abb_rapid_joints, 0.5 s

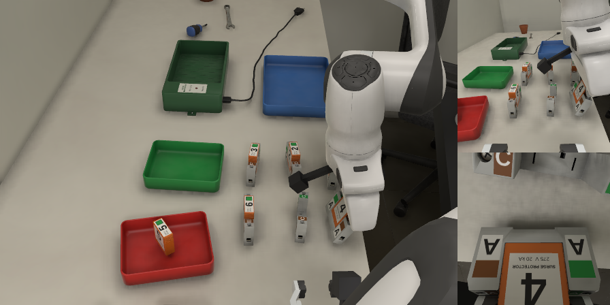R joints -7 52 65 117 -52 57 -108, 372 99 77, -13 -4 -99, 27 -96 0, 44. L joints -21 8 -14 155 75 92 12, 409 364 171, 34 -94 -8, -94 -33 -7, 36. Camera 426 741 717, 20 -73 -65, -96 -27 0
T_ROB_R: MoveAbsJ [-6.8,52.3,64.6,117.5,-52.3,56.6,-108.4], vmax, fine, tool0;
T_ROB_R: g_MoveTo 44.4;
T_ROB_L: MoveAbsJ [-21.3,8.0,-14.0,155.0,74.5,91.7,12.1], vmax, fine, tool0;
T_ROB_L: g_MoveTo 35.7;

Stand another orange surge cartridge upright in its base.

T_ROB_R: MoveAbsJ [-4.6,61.7,65.4,104.0,-40.2,72.1,-118.9], vmax, fine, tool0;
T_ROB_R: g_MoveTo 34.8;
T_ROB_L: MoveAbsJ [-21.3,8.0,-14.0,155.0,74.5,91.8,12.1], vmax, fine, tool0;
